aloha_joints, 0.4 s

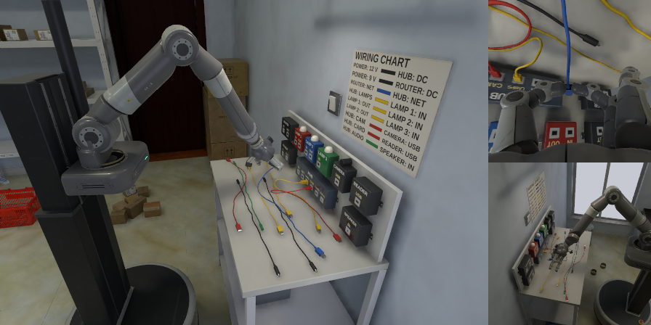R joints -6 43 15 107 -2 -6 -101, 699 250 86, 52 31 -80, -51 86 1, 8, tips 0 -18 159, 30 102 174, 0 13 161, -30 103 173. Torso joints 780. Camera 507 -860 671, 4 89 -45, 100 -4 -1
[-0.110, 0.756, 0.256, 1.874, -0.037, -0.112, -1.770, 0.05, 0.000, -0.018, 0.159, 0.030, 0.102, 0.174, 0.000, 0.013, 0.161, -0.030, 0.103, 0.173, 0.780]

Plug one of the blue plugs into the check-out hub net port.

[-0.428, 0.766, -0.101, 1.832, 0.210, -0.065, -1.624, 0.00, 0.000, -0.001, 0.148, 0.030, 0.108, 0.170, 0.000, -0.012, 0.144, -0.030, 0.107, 0.170, 0.780]
